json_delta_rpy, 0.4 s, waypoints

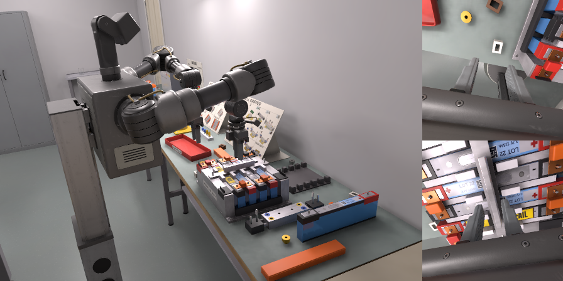R 496 -37 167, 0 0 -100, -11 -99 1, 28. L 430 233 175, 0 0 -100, -10 -99 0, 44. Base. Camera -150 -1124 726, 41 84 -36, 88 -46 -8

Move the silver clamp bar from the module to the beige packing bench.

{"right": {"position": {"x": 0.5, "y": 0.7, "z": -41.8}, "rotation": {"roll": 0.3, "pitch": -0.2, "yaw": 0.1}}, "left": {"position": {"x": 0.2, "y": -1.2, "z": 0.2}, "rotation": {"roll": 0.0, "pitch": 0.1, "yaw": 0.0}}, "base": {"forward": -0.2, "left": 0.0, "turn_left": 0.0}}
